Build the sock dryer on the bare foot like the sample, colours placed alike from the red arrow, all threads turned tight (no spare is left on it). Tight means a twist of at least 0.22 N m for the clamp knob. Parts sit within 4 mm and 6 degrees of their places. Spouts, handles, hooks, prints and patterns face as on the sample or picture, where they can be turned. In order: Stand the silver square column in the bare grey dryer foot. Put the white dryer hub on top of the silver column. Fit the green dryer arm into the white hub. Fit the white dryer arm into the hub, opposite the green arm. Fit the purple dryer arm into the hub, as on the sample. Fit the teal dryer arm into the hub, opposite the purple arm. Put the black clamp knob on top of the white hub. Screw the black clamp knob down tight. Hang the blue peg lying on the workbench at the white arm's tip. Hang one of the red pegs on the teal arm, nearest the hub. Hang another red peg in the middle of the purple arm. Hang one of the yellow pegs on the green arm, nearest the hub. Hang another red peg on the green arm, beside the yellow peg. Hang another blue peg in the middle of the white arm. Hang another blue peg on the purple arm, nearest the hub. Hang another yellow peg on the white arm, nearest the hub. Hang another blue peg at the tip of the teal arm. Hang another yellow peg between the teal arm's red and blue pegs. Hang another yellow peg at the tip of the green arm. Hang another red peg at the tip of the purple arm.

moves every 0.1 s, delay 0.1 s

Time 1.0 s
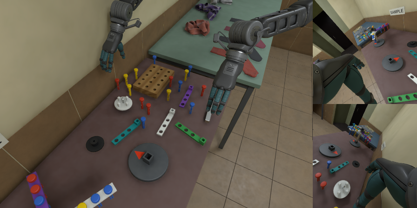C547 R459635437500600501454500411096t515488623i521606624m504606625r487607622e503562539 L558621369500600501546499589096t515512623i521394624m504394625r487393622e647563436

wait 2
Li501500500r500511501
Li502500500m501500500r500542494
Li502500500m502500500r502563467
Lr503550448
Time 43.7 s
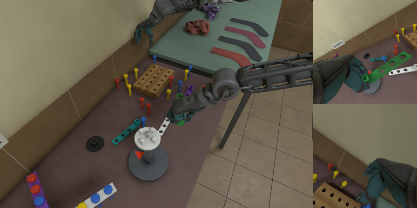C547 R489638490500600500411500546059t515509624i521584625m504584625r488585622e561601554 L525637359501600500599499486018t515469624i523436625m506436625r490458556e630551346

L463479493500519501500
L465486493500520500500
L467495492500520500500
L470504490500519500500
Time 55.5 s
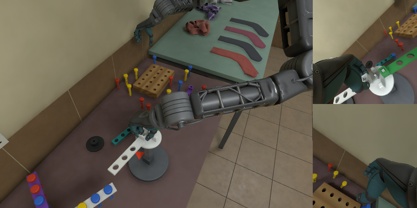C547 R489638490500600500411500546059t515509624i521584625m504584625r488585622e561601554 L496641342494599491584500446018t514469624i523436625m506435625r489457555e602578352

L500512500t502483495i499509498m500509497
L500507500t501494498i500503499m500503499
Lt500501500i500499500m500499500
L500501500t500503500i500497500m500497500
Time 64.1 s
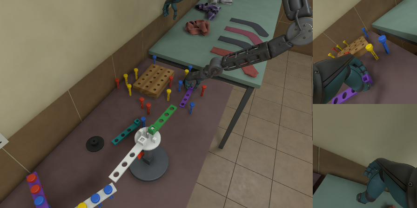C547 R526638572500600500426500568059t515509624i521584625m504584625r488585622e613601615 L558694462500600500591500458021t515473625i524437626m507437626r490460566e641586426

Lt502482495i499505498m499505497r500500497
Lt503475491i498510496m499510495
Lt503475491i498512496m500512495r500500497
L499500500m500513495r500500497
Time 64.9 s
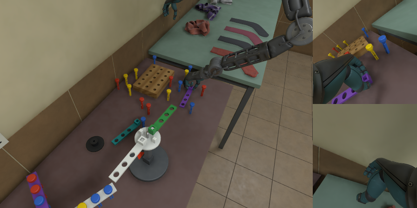C547 R526638572500600500426500568059t515509624i521584625m504584625r488585622e613601615 L558694462500600500591500458018t515469624i523436625m507436625r490460559e641587426

L500482499r500499497
L500467498500499500500
L500454495500497500500e522481495
L498447490500494500500r500499499
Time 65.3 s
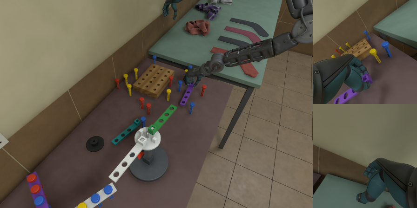C547 R526638572500600500426500568059t515509624i521584625m504584625r488585622e613601615 L557682461500600500591500460018t515469624i523436625m507436626r490459557e647582424

L496447481500491500500
L491454470500487500500
L485465460500484500500
L480473455500483500500
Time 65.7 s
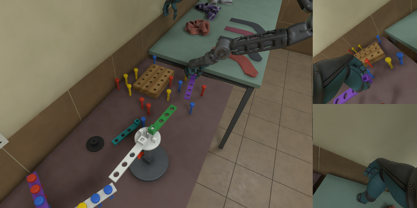C547 R526638572500600500426500567059t515509624i521584625m504584625r488585622e613601615 L554664450500600501597500475018t515469624i523436625m507436626r490458556e654574422

L477476453499483500500
L476477452499485500500
L476478452500486500500
L476477452500486500500
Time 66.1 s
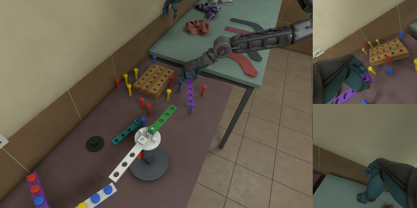C547 R526638572500600500426500568059t515509624i521584625m504584625r488585622e613601615 L545654431500600501600500496018t515469624i523436625m507436626r490458556e652572419

L476477452500486500500
L475477453499486500500
L475478452499486500500
L476478452499486500500
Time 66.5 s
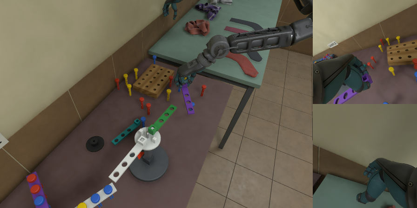C547 R526638572500600500426500568059t515509624i521584625m504584625r488585622e613601615 L535645412500600500599500516018t515469624i523436625m507436626r490458556e646573415

L477479452500486500500
L478480451500485500500
L478481450500485500500
L479483449499484500500
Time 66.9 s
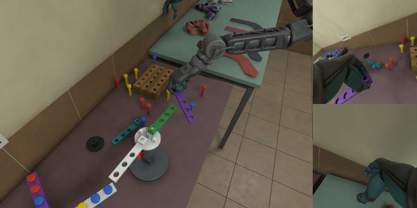C547 R526638572500600500426500568059t515509624i521584625m504584625r488585622e613601615 L526637392500600501593499536018t515469624i523436625m507436626r490458556e638573411

L479485449499483500500
L479488449500482500500
L478490448500482500500
L477492448499481500500
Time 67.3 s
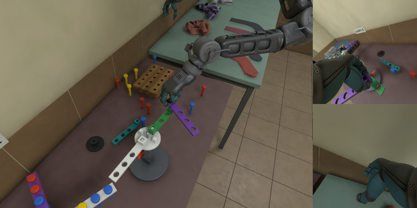C547 R526638572500600500426500568059t515509624i521584625m504584625r488585622e613601615 L518632371500600501582499557018t515469624i523436625m507436626r490458556e625575409

L476494448499481500500
L475499449499481500500
L475504449499481500500
L479511459499484500500
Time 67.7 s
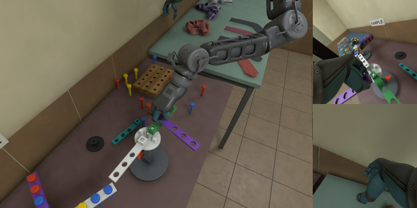C547 R526638572500600500426500568059t515509624i521584625m504584625r488585622e613601615 L509631350500600501564499577018t515469624i523436625m507436626r490458556e606577408

L485516473499489500500
L493516486499495500500
L497510495499498500500
hold
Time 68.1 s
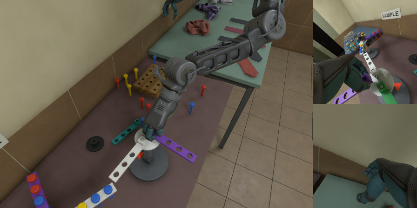C547 R526638572500600500426500567059t515509624i521584625m504584625r488585622e613601615 L505636342500600501555499583018t515469624i523436625m507436626r490458556e595578410

L500501500
hold
hold
hold
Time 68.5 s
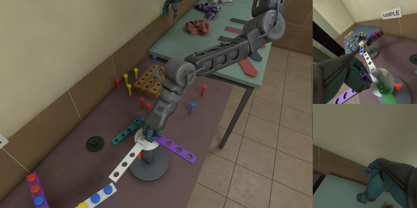C547 R526638572500600500426500568059t515509624i521584625m504584625r488585622e613601615 L505636342500600500555500583018t515469624i523436625m507436626r490458556e595578410

hold
L500502500497500499500
L501504500495500498500
L501507501496500498500
L501508501498500499500
L500511500
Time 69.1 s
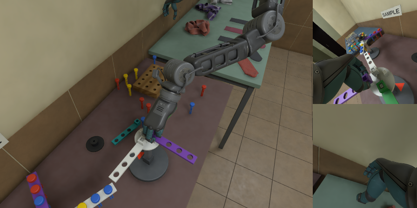C547 R526638572500600500426500568059t515509624i521584625m504584625r488585622e613601615 L506638342502600496555502583018t515469624i523436625m507436626r490458556e596579411

L500513500
L500514500
L499513501t501482494i499509497m499510496r500499500
Lt500494498i500503499m499504498r500499500
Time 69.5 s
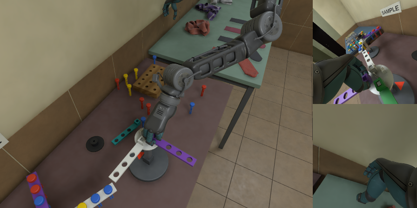C547 R526638572500600500426500568059t515509624i521584625m504584625r488585622e613601615 L506643342502600495555503583018t515469624i523436625m507436626r490458556e594580413

L500503500t500501500i500499500m500499500r500501500
Lt500503500i500497500m500497500r500501500
Lt500504500i500495500m501495500
Lt500507500i500493500m500494500r500501504
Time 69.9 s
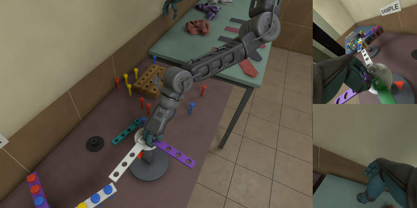C547 R526638572500600500426500568059t515509624i521584625m504584625r488585622e613601615 L506645342502600495555503583023t515472624i524434625m507434626r490458556e594580413

Lt500505500i500496500r500502506
Lm499498500r500502506
Lr500500506
Lr500500504
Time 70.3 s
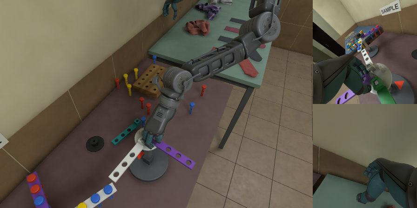C547 R526638572500600500426500568059t515509624i521584625m504584625r488585622e613601615 L506645342502600495555503583034t515478624i524429625m506429626r490460562e594580413

hold
Lr500500501
Lt500499500
hold
L501494502
L502483504500499500500
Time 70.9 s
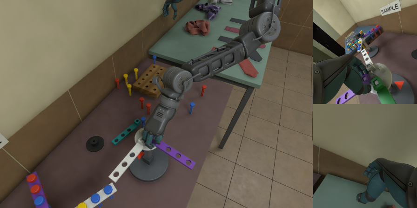C547 R526638572500600500426500568059t515509624i521584625m504584625r488585622e613601615 L506645342502600495555503583033t515477624i524429625m506429626r490460566e594580413

L508475513500496500500
L515472526500492500500
L523476539500489500500
L527481544500489500500
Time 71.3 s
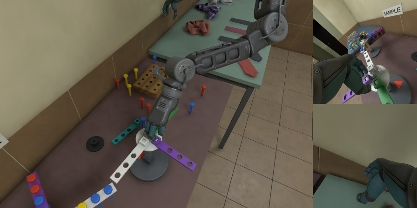C547 R526638572500600500426500568059t515509624i521584625m504584625r488585622e613601615 L509635350502600495549503587033t515477624i524429625m506429626r490460566e605581412

L529487546501489500500e537504503
L531491546501490499500
L531492547501490499500
L530493547501490500500
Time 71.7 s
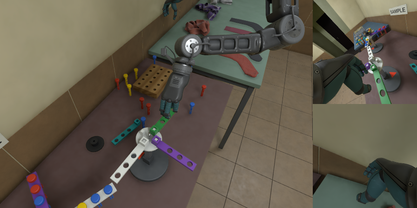C547 R526638572500600500426500568059t515509624i521584625m504584625r488585622e613601615 L521630368503600496536503593033t515477624i524429625m506429626r490460566e619583414

L529494548501489500500
L529495548501487500500
L528500548501487499500
L527506547501488499500e516511518
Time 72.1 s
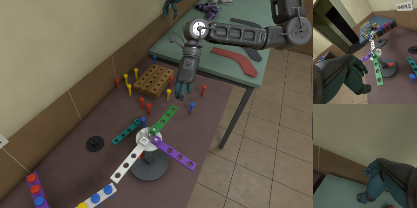C547 R526638572500600500426500568059t515509624i521584625m504584625r488585622e613601615 L532627388503600497521503598033t515477624i524429625m506429626r490460566e628588421

L523513540500491499500e514509516
L516517527500494500500e511507513
L509516514
hold
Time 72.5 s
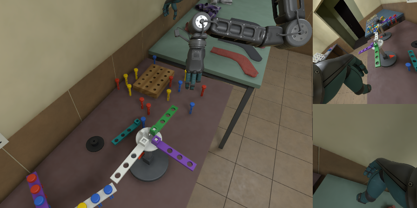C547 R526638572500600500426500568059t515509624i521584625m504584625r488585622e613601615 L540633402504600497510502599033t515477624i524429625m506429626r490460566e633591426

L500502501
L499500500
hold
B501501499
